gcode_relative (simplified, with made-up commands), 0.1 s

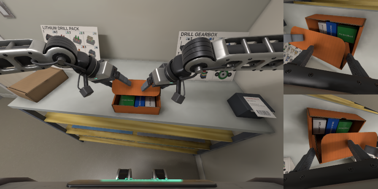R 403 -52 1028, 35 37 -86, -37 90 24, 90. L 415 96 1035, 28 -52 -81, 32 85 -43, 90. Base. Head 0 50. Camera 117 0 1320, 64 0 -77, 0 -100 0

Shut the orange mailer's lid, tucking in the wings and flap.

T1 G91 G1 X-0.3 Y-0.3 Z0.3 A0.0 B0.0 C0.0 S89.6
T2 G91 G1 X4.4 Y1.7 Z3.1 A-3.7 B4.1 C3.7 S89.9
